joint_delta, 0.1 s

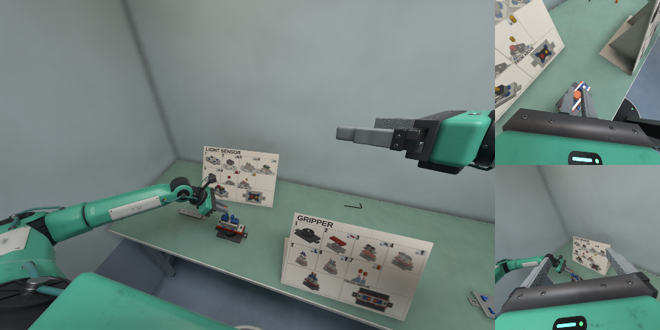R joints 69 38 -21 142 -108 86 45, 437 -103 1507, 64 70 -32, 71 -69 -11, 110. L joints 33 64 -53 117 -103 45 -21, 520 228 1047, 32 -59 -74, -87 -49 1, 15. Torso joints 836. Base. Head 15 40. Camera 137 23 1637, 74 20 -64, 26 -96 0

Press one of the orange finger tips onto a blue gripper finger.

L497498498499498496494485 B500500500
